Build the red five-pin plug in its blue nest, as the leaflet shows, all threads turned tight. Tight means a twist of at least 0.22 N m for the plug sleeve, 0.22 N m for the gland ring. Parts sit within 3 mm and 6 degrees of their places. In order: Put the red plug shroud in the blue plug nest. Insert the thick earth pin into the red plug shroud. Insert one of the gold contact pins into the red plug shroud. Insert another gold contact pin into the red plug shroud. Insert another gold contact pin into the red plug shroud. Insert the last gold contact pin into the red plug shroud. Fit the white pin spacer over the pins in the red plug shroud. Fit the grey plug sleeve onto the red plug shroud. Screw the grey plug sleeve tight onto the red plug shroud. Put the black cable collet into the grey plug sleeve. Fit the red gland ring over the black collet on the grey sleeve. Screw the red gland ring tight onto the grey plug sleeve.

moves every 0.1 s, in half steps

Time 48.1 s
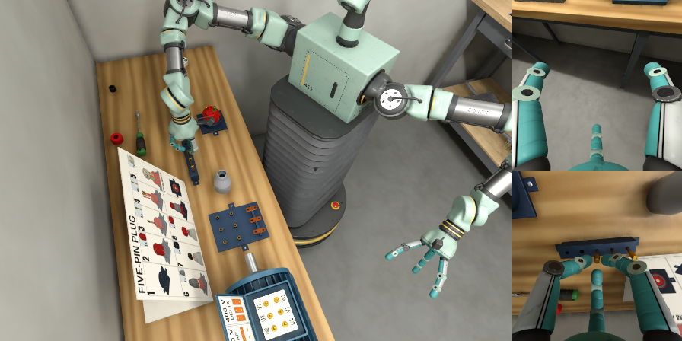C557 R452725418500600500472500404017t500484647i515508647m486509646e451637482 L628731315447565445417476550142t500582647i571459647m429459647e688638382

R500518503
hold
R500502506
hold
hold
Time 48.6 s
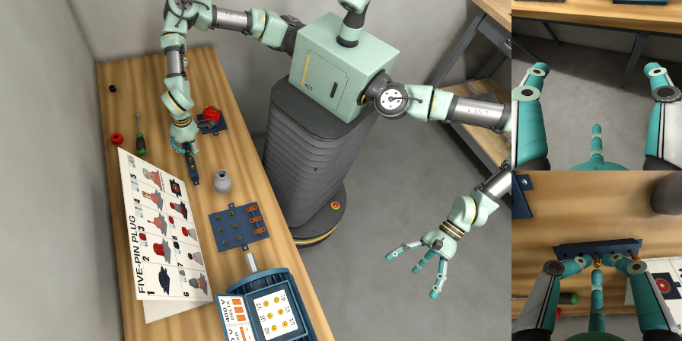C557 R452728418500600500472500404017t500484647i515508647m486509646e450638481 L628731315447565445417476550142t500582647i571459647m429459647e688638382

hold
hold
R500502500494500500500
R500504497490500501500e498502507
hold
R500500500494500500500
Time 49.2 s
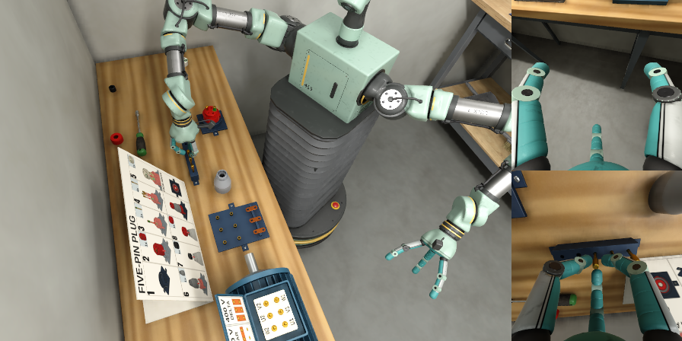C557 R452729417500600496472496404017t500484647i515508647m486509646e450638482 L628731315447565445417476550142t500582647i571459647m429459647e688639382

hold
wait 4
R499500504
hold
hold
R499498504t500505500i495497499m504497500
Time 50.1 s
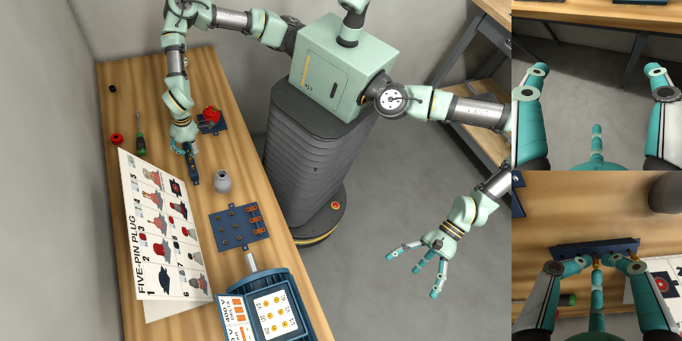C557 R452729417500600496472496404017t500484647i515508647m486509646e450639483 L628731315447565445417476550142t500582647i571459647m429459647e688639382

R498498507
Rt500505500i495497500m504497500
R500496506t500505500i496498500m505497500
R500474503t500501500i499500500
R500450503t500503498i495498497m504498497
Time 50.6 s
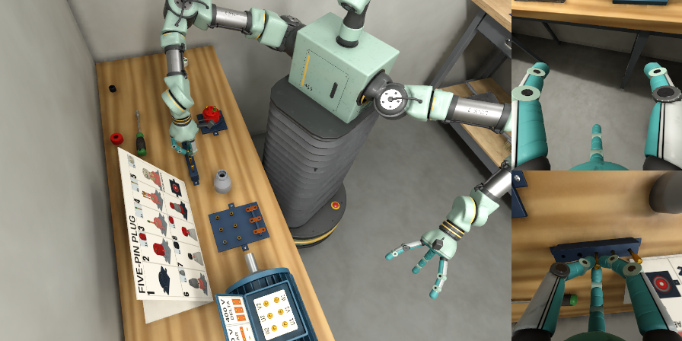C557 R452729418500600496472496404007t500489647i510506647m490506648e450638484 L628731315447565445417476550142t500582647i571459647m429459647e688639382

R501430504t500508495i490494493m510495493
R503424509499502501500t500509495i488493493m510494493
R509434527500504500500i490494494
R515444550500508500500
R524456580503514500500e506466569
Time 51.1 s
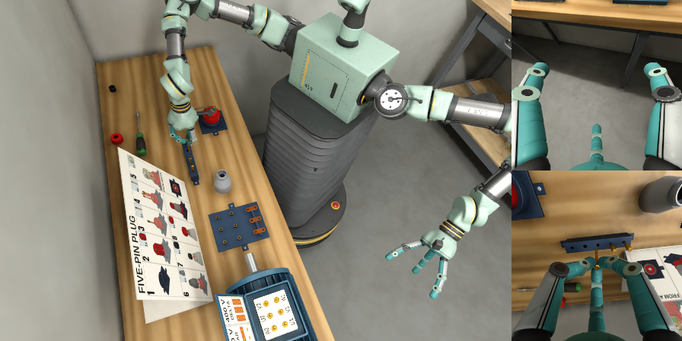C557 R453715420500600495470496405005t500490646i509505646m491505646e452629489 L628731315447565445417476550142t500582647i571459647m429459647e688639382

R530460602503518500500
R534464618504524499500
R536466624504526499500
R538472625504528499500t500509495i489493493m511494493e519480612
R536476624504526499500t500510495i487492492m513493492e521492613
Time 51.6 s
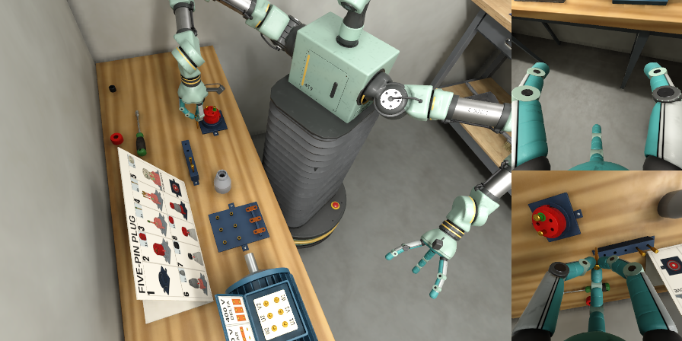C557 R459708443499600497456497410005t500490646i509505646m491505646e455623510 L628731315447565445417476550142t500582647i571459647m429459647e688639382

R535482617504522499500t500511494i486492491m514492491e519502609
R529490605504518499500
R524500582503514500500
R517508558503510500500
R511508534
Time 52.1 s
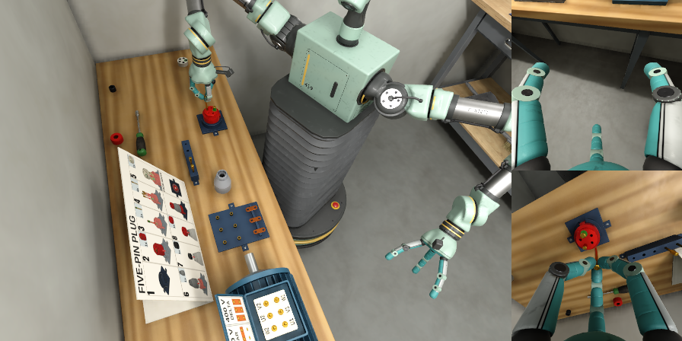C557 R465707463499600499444499417004t500490646i509505646m491505646e459624529 L628731315447565445417476550142t500582647i571459647m429459647e688639381

hold
hold
hold
R501514501499500499500
R501528501497500500500
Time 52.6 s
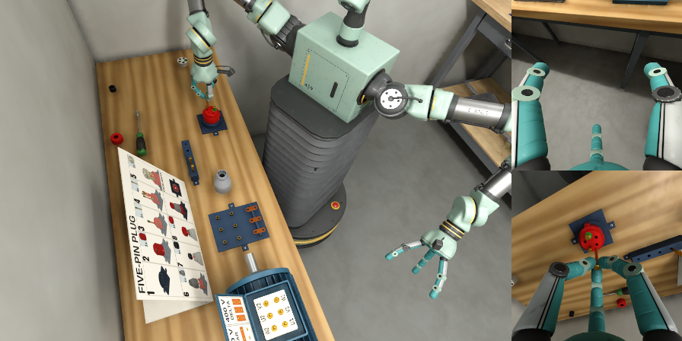C557 R466709465500600500444500417004t500490646i509505646m491505646e459625530 L628731315447565445417476550142t500582647i571459647m429459647e688638381

R501538501
R500538503
R500538503e485528496
R500544503
R501548501
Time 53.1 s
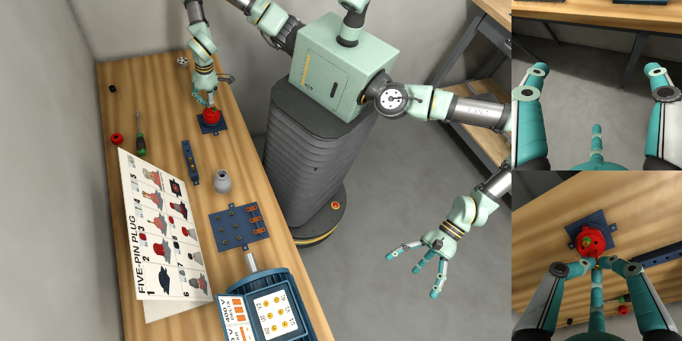C557 R466717465500600499443499418004t500490646i509505646m491505646e456630529 L628731315447565445417476550142t500582647i571459647m429459647e688639381

R501550501
R501546501
R500540503
R500526503
hold
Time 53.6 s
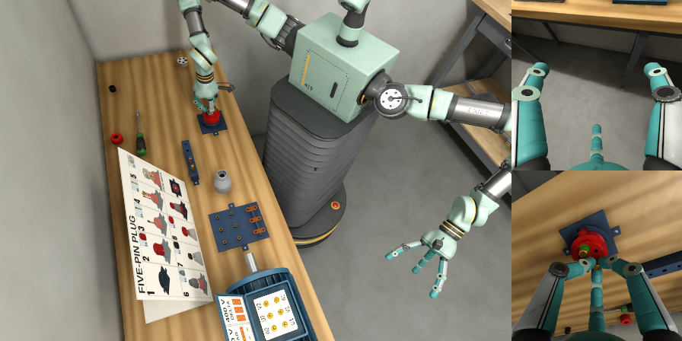C557 R466726465500600499444499417004t500490646i509505646m491505646e453634526 L628731315447565445417476550142t500582647i571459647m429459647e688639381

hold
hold
R503500503t500508496i489493494m510494494
R501500501t500503499i496498498m504498498
Rt500499500i501500500m499500500
R500496500t500498500i502501500m498501500
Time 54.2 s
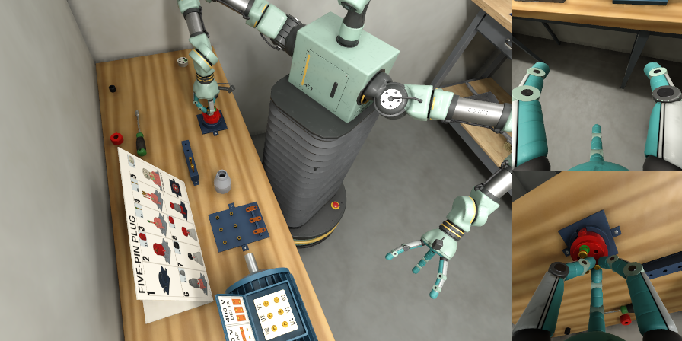C557 R466726464499600499444499417006t500489647i510505646m490506646e453635526 L628731315447565445417476550142t500582647i571459647m429459647e688639381

R499490499501500499500t500497500i503502500m497502500
R500482500t500497500
R499474501
R500470503i501501500
R499472504493498498500t500499500i501501500m499501500e508504528
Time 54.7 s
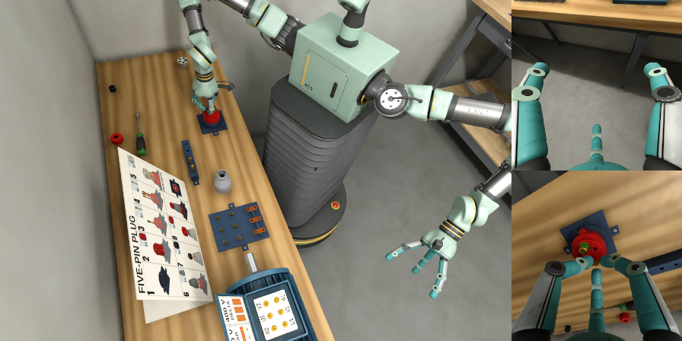C557 R466723464500600500444500417013t500485646i513507646m487507646e454632526 L628731315447565445417476550142t500582647i571459647m429459647e688639381

R499474504483496497500t500499500i501501500m499501500e510524554
R497476506473494495500t500499500e514552589
R494474508465492495500t500499500
R491474508460492494500i501500500m499500500
R487474510458492494500
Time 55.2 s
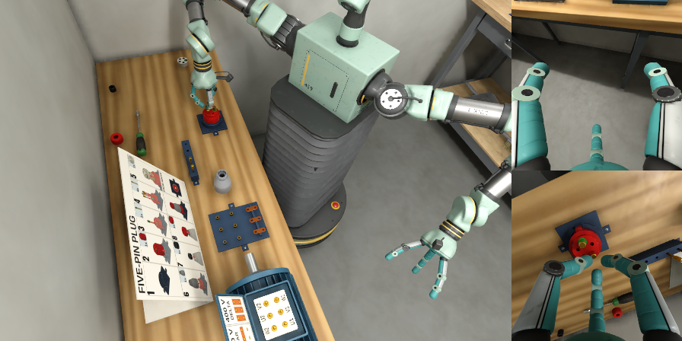C557 R465718464503598482447486416016t500484646i514508646m486508646e458642543 L628731315447565445417476550142t500582647i571459647m429459647e688639381

R484476510458492494500
R481478510458490494500
R477478511458490494500
R474480511458490494500
R473484509460492494500
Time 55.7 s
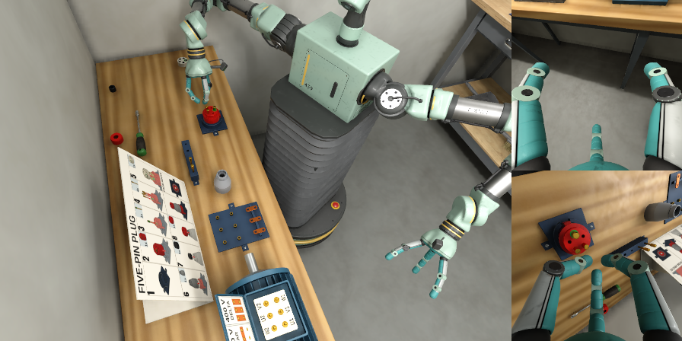C557 R461714465509590456451466420017t500484646i514508646m486508646e467666562 L628731315447565445417476550142t500582647i571459647m429459647e688639381

R476486510465494495500
R480490508472496497500
R484492507479496498500
R489494505487498498500
hold
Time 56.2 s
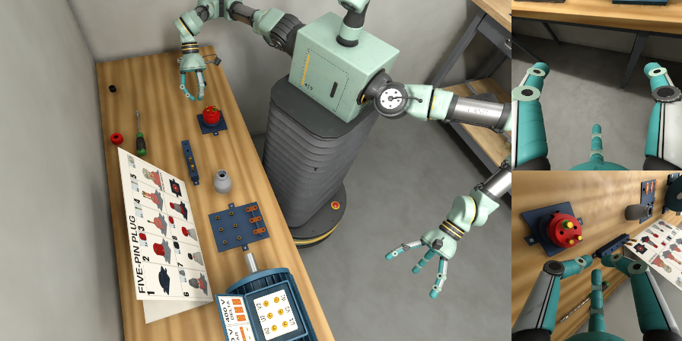C557 R457711466514577438453450427017t500484646i514508646m486508646e473681567 L628731315447565445417476550142t500582647i571459647m429459647e688639381

R499498501
hold
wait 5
R503496500
hold
hold
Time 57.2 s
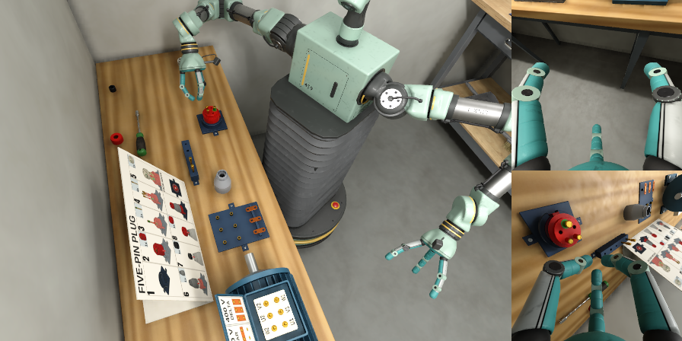C557 R457711466515577437452450428017t500484646i514508646m486508646e473681567 L628731315447565445417476550142t500582647i571459647m429459647e688639381

R501498501
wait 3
Re499520493
Re500534492
Re499556482
Re499560479
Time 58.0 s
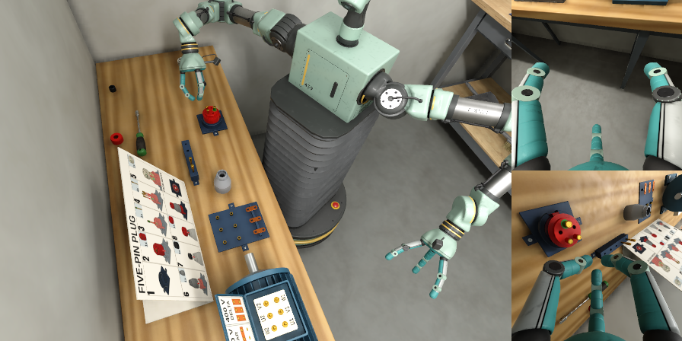C557 R457711466515577437452450428017t500484646i514508646m486508646e473685565 L628731315447565445417476550142t500582647i571459647m429459647e688639381

Re499566473
Re498566469
Re499566467
Re498568460
Re498562460
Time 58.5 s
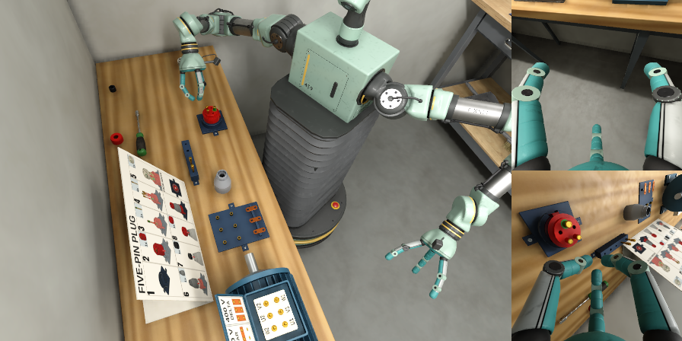C557 R457711466515576437452450428017t500484646i514508646m486508646e473699559 L628731315447565445417476550142t500582647i571459647m429459647e688639381

hold
hold
hold
hold
R500494477509504497500e471472484
